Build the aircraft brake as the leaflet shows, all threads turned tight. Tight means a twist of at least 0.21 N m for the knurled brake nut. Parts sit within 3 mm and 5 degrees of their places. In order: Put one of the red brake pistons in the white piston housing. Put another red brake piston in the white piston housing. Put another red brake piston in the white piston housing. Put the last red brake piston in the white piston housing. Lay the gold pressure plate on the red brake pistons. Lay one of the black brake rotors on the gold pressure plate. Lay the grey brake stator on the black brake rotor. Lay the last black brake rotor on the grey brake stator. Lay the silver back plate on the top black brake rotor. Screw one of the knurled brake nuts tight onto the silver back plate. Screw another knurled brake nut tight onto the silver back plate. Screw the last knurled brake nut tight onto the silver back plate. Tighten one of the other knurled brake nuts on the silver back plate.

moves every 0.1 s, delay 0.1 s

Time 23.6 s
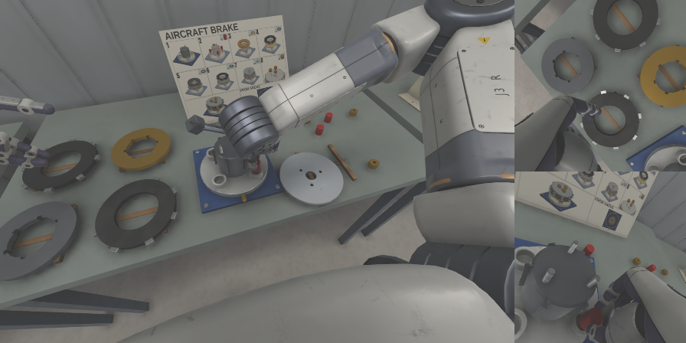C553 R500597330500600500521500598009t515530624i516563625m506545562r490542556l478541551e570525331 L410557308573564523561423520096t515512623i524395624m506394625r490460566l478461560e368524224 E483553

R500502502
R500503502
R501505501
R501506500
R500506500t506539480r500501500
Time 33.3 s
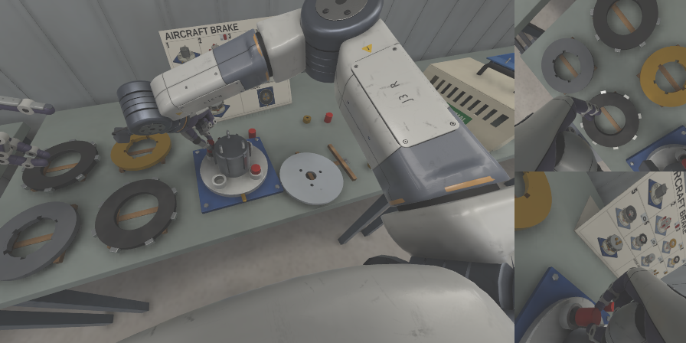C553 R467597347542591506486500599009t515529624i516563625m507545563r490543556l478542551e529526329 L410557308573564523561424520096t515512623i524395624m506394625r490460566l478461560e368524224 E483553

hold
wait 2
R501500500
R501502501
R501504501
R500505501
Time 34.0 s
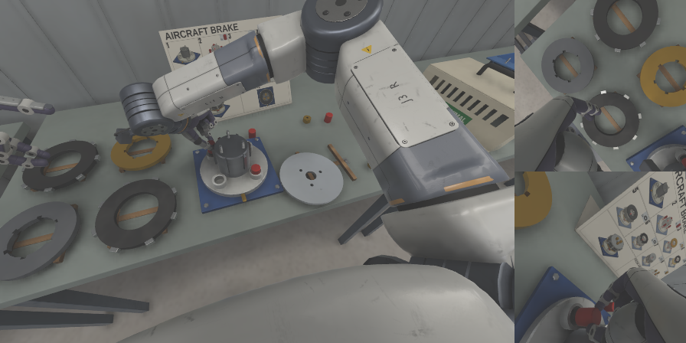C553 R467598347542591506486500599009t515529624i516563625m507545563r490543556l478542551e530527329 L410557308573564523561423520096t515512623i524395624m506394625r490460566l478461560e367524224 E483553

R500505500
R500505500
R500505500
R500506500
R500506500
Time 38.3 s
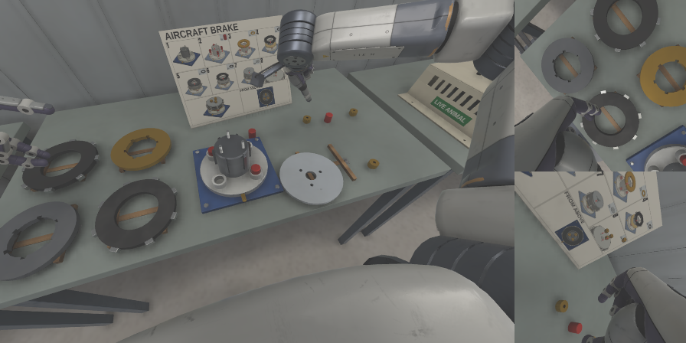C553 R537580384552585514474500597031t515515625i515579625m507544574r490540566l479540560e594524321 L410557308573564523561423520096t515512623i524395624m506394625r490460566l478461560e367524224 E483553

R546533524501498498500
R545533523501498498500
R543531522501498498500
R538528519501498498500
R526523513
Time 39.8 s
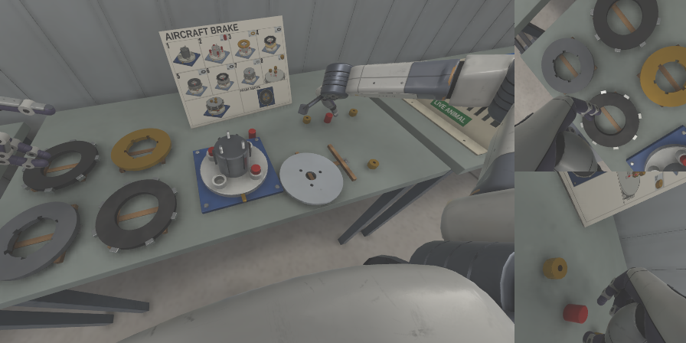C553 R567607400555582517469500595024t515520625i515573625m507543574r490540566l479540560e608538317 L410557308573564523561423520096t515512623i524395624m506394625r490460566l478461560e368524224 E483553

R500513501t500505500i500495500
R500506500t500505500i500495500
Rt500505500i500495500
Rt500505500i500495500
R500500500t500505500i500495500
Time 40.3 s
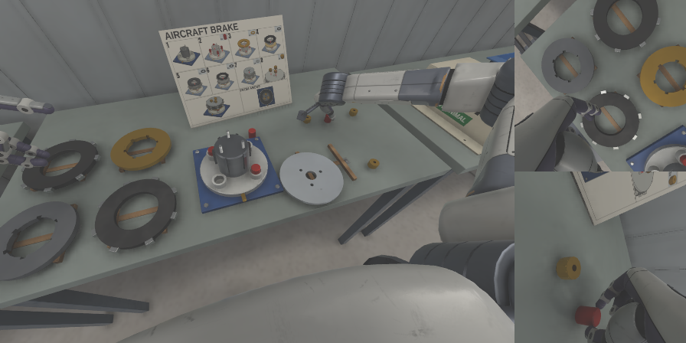C553 R567611400555582518469500595013t515527625i515566625m507543574r490540566l479540560e607541318 L410557308573564523561424520096t515512623i524395624m506394625r490460566l478461560e368524224 E483553

Rt501507498i501493498
Rt502523492i503478492m500500498r500500498l500500498
Rt505537483i507465482m500500497r500500497
Rt505541480i508461479l501500497
Rm500500497r500500497
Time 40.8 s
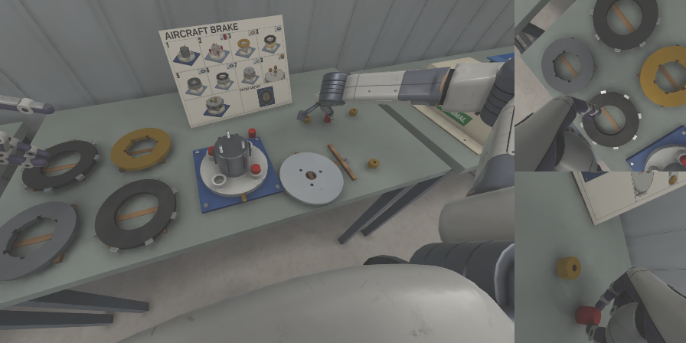C553 R567611400555582517469500595009t515530624i515564625m507544572r490540564l479540558e607541318 L410557308573564523561424520096t515512623i524395624m506394625r490460566l478461560e368524224 E483553

Rm500500497r500500497l501501498
Ri508460478m500500497l500500498
R499497500m500500497r500500497l500500498
R498492498500499501500
R491483493500498501500m500500497r500501497l500501498
R482474484500496500500
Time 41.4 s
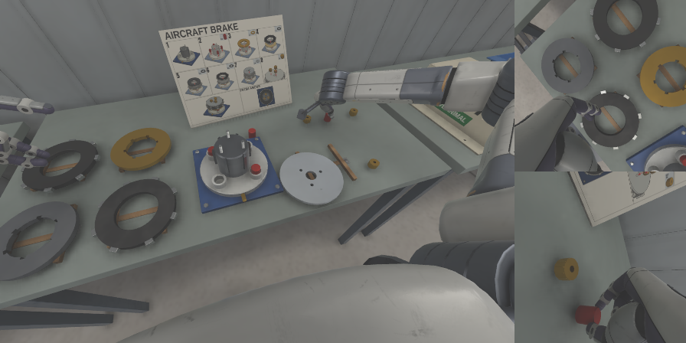C553 R566609399554582518469500595008t516531624i515564625m507544567r490540559l479540554e607541317 L410557308573564523561423520096t515512623i524395624m506394625r490460566l478461560e368524224 E483553

R472466477500494500500m500500497r500501498l500501498
R468462473500493500500
R466460471500492500500m500501498r500501498l500501498
R466459471500492500500
R465459470500492500500
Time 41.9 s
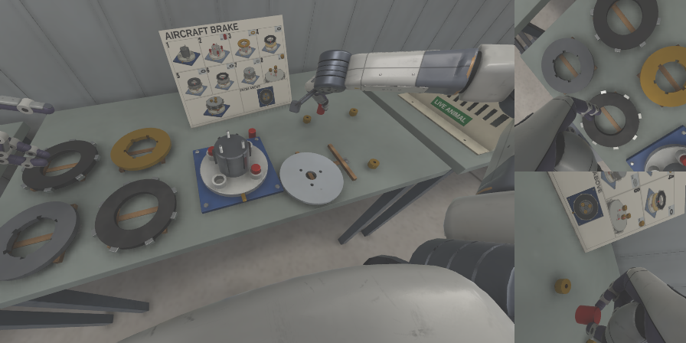C553 R552592387552582524458499591008t516531624i515564625m507544563r490541557l478541551e609535315 L410557308573564523561423520096t515512623i524395624m506394625r490460566l478461560e368524224 E483553

R465460470500493500500r499502499e491478501
R463464469499492500500
R460468467499492500500
R458477465499492500500
R456484463500491500500
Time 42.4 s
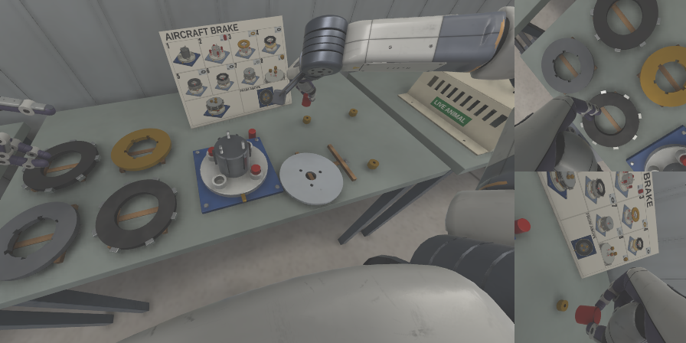C553 R534575372548582531447500585009t516531624i515564625m507545563r490543555l478542551e605526315 L410557308573564523561423520096t515512623i524395624m506394625r490460566l478461560e367524224 E483553

R455492462500491500500
R454496460500491500500e468482512
R453500460499491500500e463481512
R453500461500491500500
R453500461500491500500
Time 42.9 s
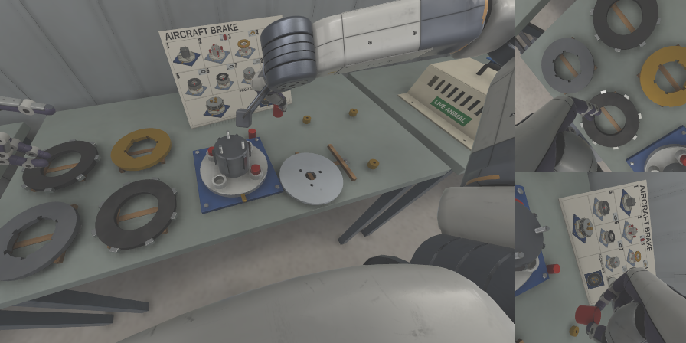C553 R512572353543582538434500575009t516531624i515564625m507545563r490543555l478542551e591517320 L410557308573564523561424520096t515512623i524395624m506394625r490460566l478461560e367524224 E483553

R454500461500491500500
R454500460499491500500
R454500461499491500500
R454502461499491500500
R455505462500491500500
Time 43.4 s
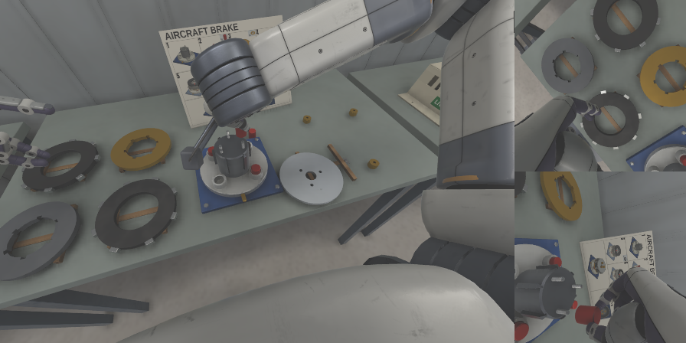C553 R489572333537582544423500564009t516531624i515564625m507545563r490543555l478542551e568511325 L410557308573564523561424520096t515512623i524395624m506394625r490460566l478461560e368524224 E483553

R463517468500492500500
R474534478500493500500
R487548489500494500500e472519509
R495552495499495501500
R499544499
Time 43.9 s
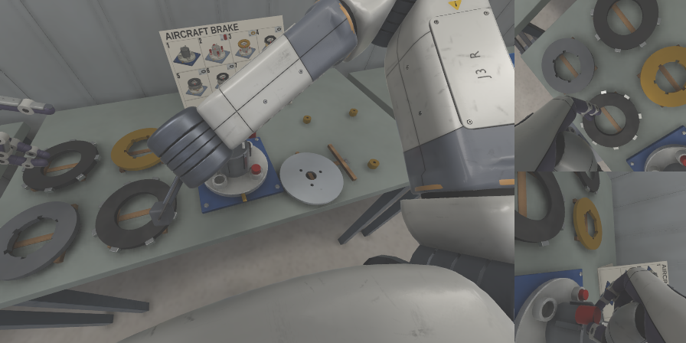C553 R475586322532582548416500554009t516531624i515564625m507545563r490543555l478542551e547513327 L410557308573564523561424520096t515512623i524395624m506394625r490460566l478461560e368524224 E483553

R500532500
R500518500
hold
hold
hold
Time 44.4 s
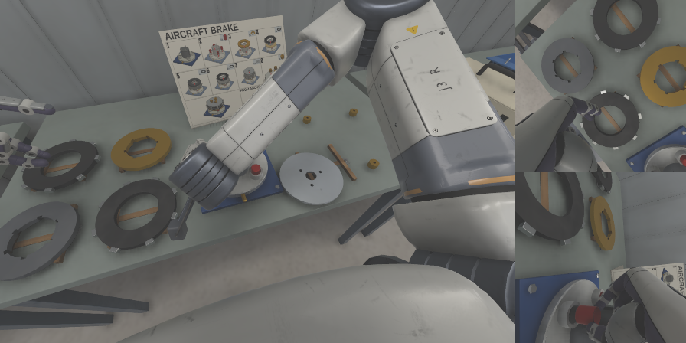C553 R475597322530582548415500553009t516531624i515564625m507545563r490543555l478542551e542521330 L410557308573564523561424520096t515512623i524395624m506394625r490460566l478461560e368524224 E483553

hold
R500500500
R501501500
R502502500
R502504501
R501505501
R500506500
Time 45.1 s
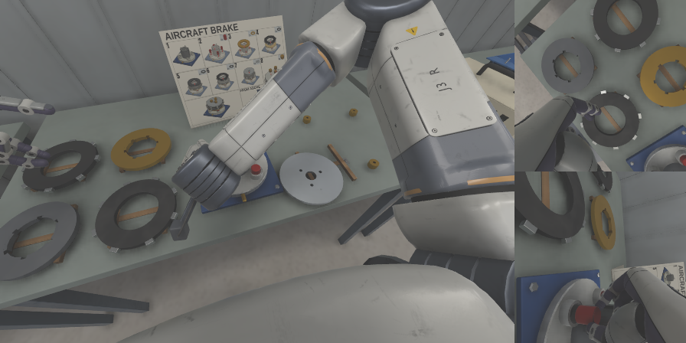C553 R476598322530582548415500553009t516531624i515564625m507545563r490543555l478542551e543521330 L410557308573564523561423520096t515512623i524395624m506394625r490460566l478461560e367524224 E483553

R499506499
R499506500
R500506500
R500506500
R500506500t503539481
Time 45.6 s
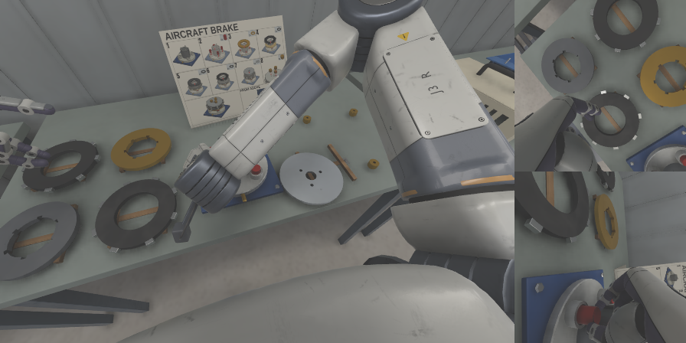C553 R476601322530582548415500553009t516531624i515564625m507545563r490543555l478542551e541523330 L410557308573564523561423520096t515512623i524395624m506394625r490460566l478461560e368524224 E483553

R500506500
R500506500
R501506500
R501506500
R501506500
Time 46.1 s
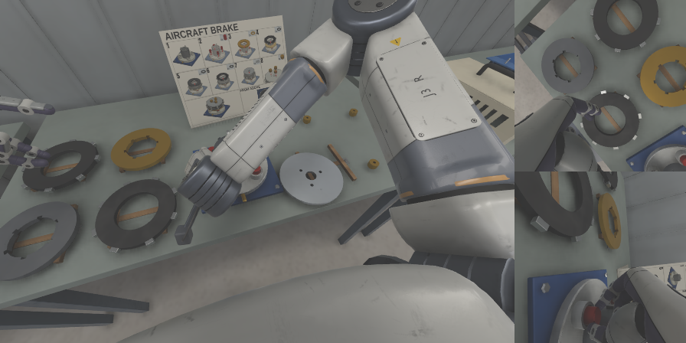C553 R476604322530582548415500553009t514531624i515564625m507545563r490543555l478542551e541525331 L410557308573564523561423520096t515512623i524395624m506394625r490460566l478461560e368524224 E483553

R501507501
R501508501
R502510502
R502512502t507539481
R502513502t508540480i508461479
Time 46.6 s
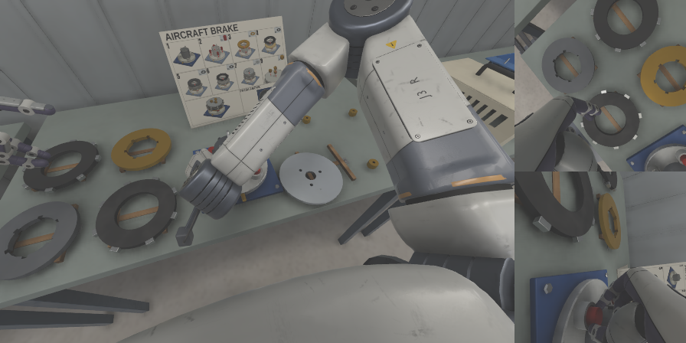C553 R475605322530582549415499553008t512531624i515564625m507545563r490543555l478542551e540526332 L410557308573564523561423520096t515512623i524395624m506394625r490460566l478461560e367524225 E483553

hold
R500501502499500500500
R500501502499500499500
hold
hold
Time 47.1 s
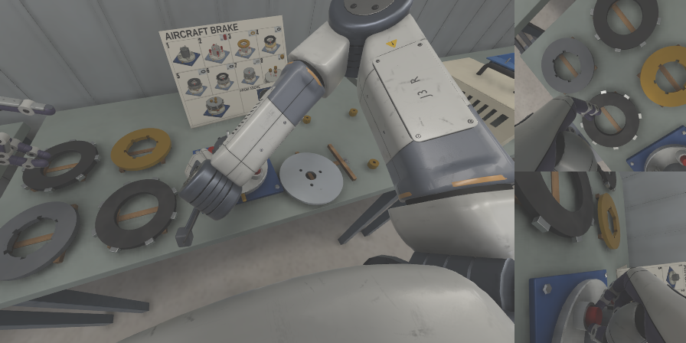C553 R475604321530582549416499554008t513531624i515564625m507545563r490543555l478542551e540525331 L410557308573564523561423520096t515512623i524395624m506394625r490460566l478461560e367524224 E483553

hold
hold
R501502502499499499500t505531487i506469486
R501500501t502511497i502489497
R501496501t500499500i500501500
R501489502499501500500t499497500i500503500
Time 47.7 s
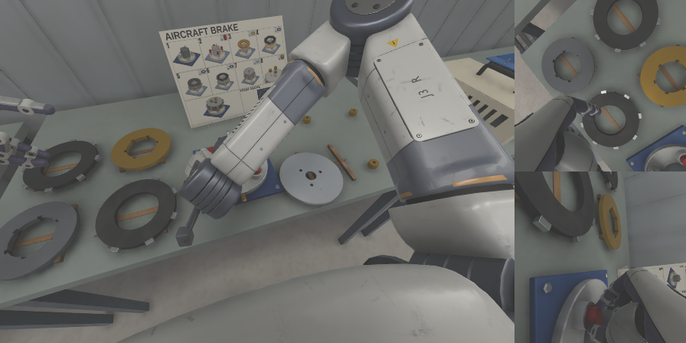C553 R476604322530582549415500553009t513530624i515565625m507545563r490543555l478542551e540525331 L410557308573564523561423520096t515512623i524395624m506394625r490460566l478461560e368524225 E483553

R502475505498501502500t499495500i500505500
R504463509498502503500t501484500i500515500m500499505r500498504l500498504
R506453514497503505500i500513500m500498507l500499503
R508450519495505507500t502490500i500507500m499498508r500498507l501498506
R512454528493506509500t501498500m499500506r500500504l501500503
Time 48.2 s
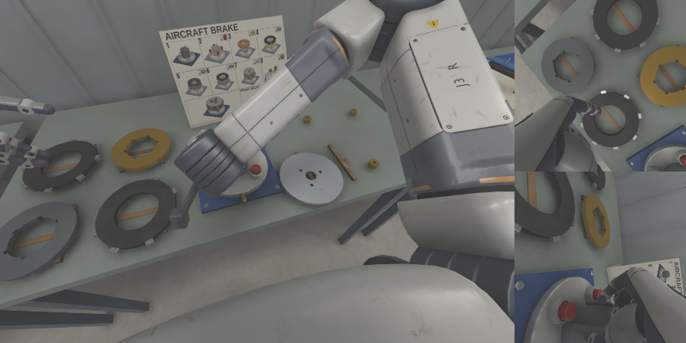C553 R477591325528584546416498555029t514517624i515578625m507543567r490542558l478540553e550518329 L410557308573564523561423520096t515512623i524395624m506394625r490460566l478461560e368524224 E483553

R515461537492506510500i500498500m499501504r500500503l500500503
R519474546491507510500m500501503r500500502l500500502
R521487551490508510500r500500502
R521501553489508510500r500500502
R521510554489508510500r500500502l501500501
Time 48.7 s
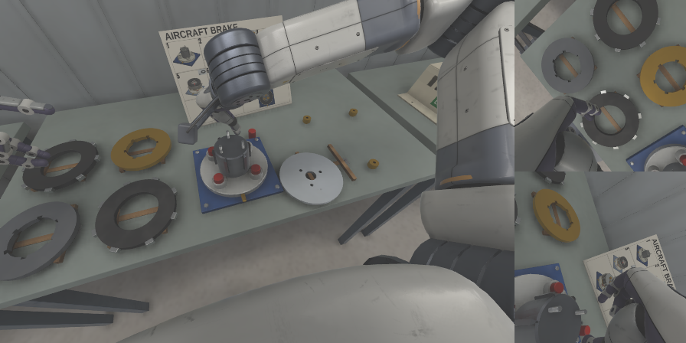C553 R484575342519593530424494565031t515515624i515578625m506544574r490541564l478540558e575518327 L410557308573564523561423520096t515512623i524395624m506394625r490460566l478461560e367524224 E483553

R520521550490507510500
R519530546490507509500r500499501
R516538540490506507500r500499501l500499501
R514541536491506506500
R512540531492506506500
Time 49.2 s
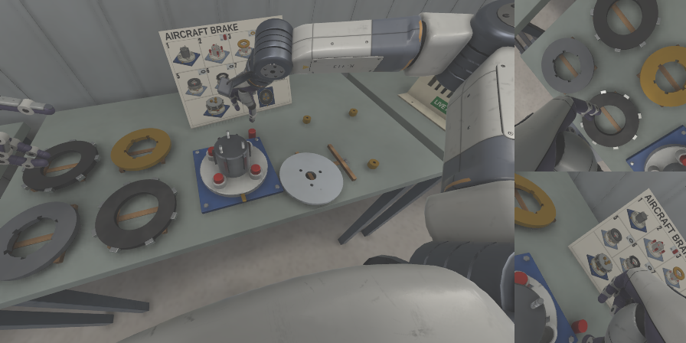C553 R492586366507599511433497574031t515515624i515578625m506544574r490540566l479540559e587532327 L410557308573564523561424520096t515512623i524395624m506394625r490460566l478461560e367524224 E483553

R512536527493505505500e503518502
R508527518495503504500
R504518509
R500509502
hold
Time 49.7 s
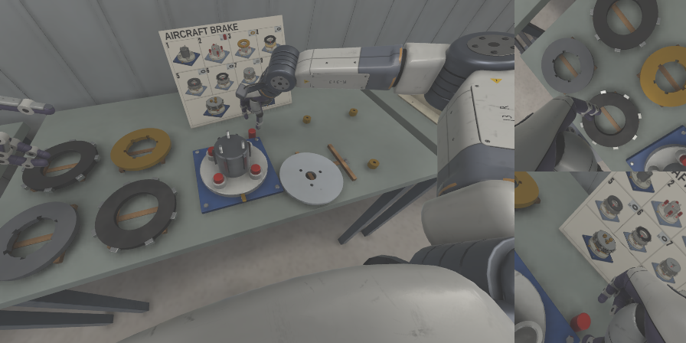C553 R496602376500600500438500579031t515515624i515578625m506544574r490540566l478539560e589540328 L410557308573564523561424520096t515512623i524395624m506394625r490460566l478461560e367524224 E483553

hold
hold
R500504500t500505500i500495500
R500508500
R500516500i500495500
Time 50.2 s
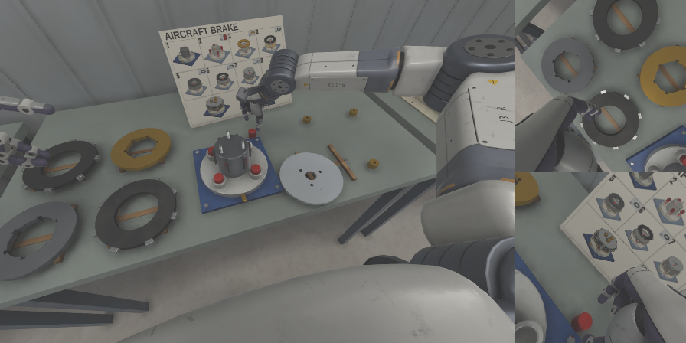C553 R496603376500600500438500579028t515517624i515576625m506544574r490540566l478539560e589541329 L410557308573564523561423520096t515512623i524395624m506394625r490460566l478461560e368524224 E483553

R500520500t500504500i500495500
R500519500t500504500i500495500
R500514500t500504500i500495500
R500506500t500504500i500495500
Rt500504500i500495500
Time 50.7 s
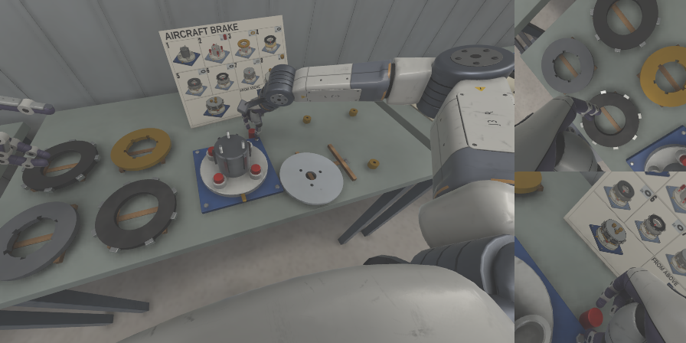C553 R496611376500600500438500579018t515523624i515569625m506544574r490540566l478539560e588544329 L410557308573564523561424520096t515512623i524395624m506394625r490460566l478461560e368524224 E483553

Rt500504500i500495500
Rt500504500i500495500
Rt500505500i500495500
Rt501508498i501492498r500500499
Rt502524492i504477491m500500497r500500497l501501498
Rt504537483i507464481
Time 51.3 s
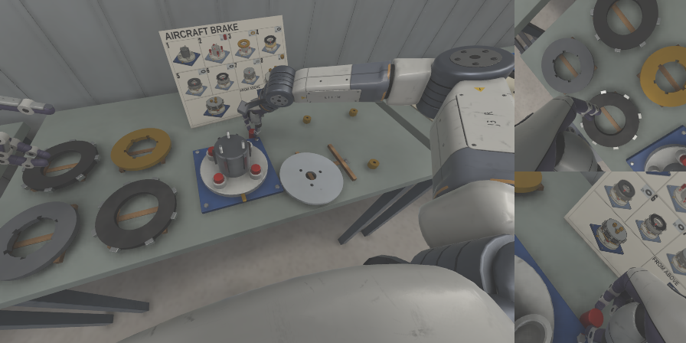C553 R496611376500600500438500579012t515527625i515564626m506544574r490540566l478539560e588545329 L410557308573564523561423520096t515512623i524395624m506394625r490460566l478461560e368524224 E483553

Rt505540480i508461477m500500497r500500497l501501497
Rt506541480i508460477m500500497r500500497
Rm500500497l501500498
R500497499m500500497r500500497l500500498
R500490498m500500497l500500498
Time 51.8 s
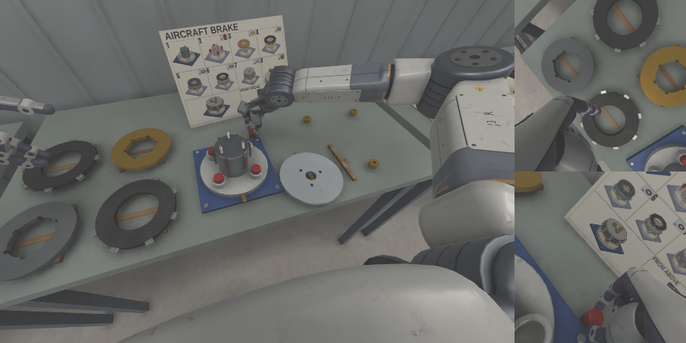C553 R496611376500600500438500579009t514529624i515563625m506544570r490540562l479540556e588545329 L410557308573564523561423520096t515512623i524395624m506394625r490460566l478461560e367524224 E483553

R499478494500499500500
R497465487500496500500m500500497r500501497l500501498
R495458476500493500500
R493459465500491500500m500500497l500501498e507479493
R492472459500491500500
